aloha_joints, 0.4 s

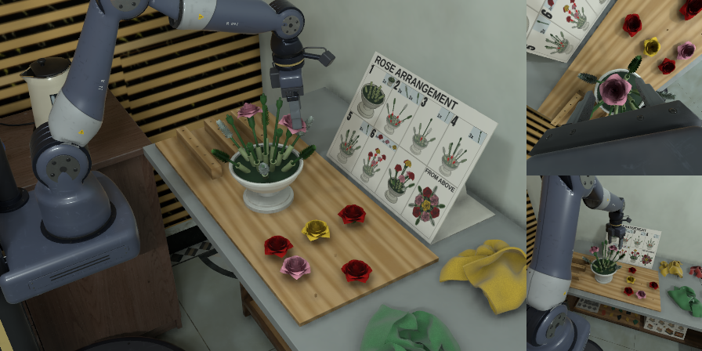R joints 9 35 72 -3 69 21, 567 -88 1068, 6 -5 -100, -49 -87 2, 76. Torso joints 543. Base. Camera -77 -1223 1841, 35 73 -58, 88 -47 -6
[0.154, 0.609, 1.249, -0.047, 1.211, 0.375, 0.69, 0.543, 0.000, 0.000, 0.000]

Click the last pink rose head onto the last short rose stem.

[0.272, 0.590, 1.117, 0.009, 1.302, 0.045, 0.69, 0.543, 0.000, 0.000, 0.000]
